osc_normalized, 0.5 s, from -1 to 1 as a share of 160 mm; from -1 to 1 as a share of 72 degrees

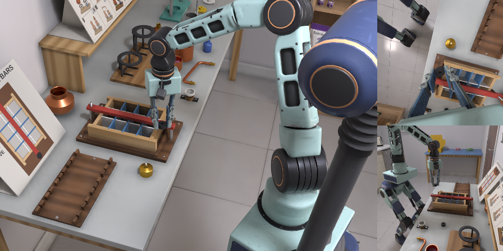R 486 -50 910, -1 1 -100, 63 78 0, 26. Base. Camera -145 747 1807, 41 -62 -67, -80 -60 6

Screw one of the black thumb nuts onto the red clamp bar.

[0.092, -0.365, -0.094, -0.001, 0.001, 0.175, 1.00, 0.000, 0.000, 0.000]
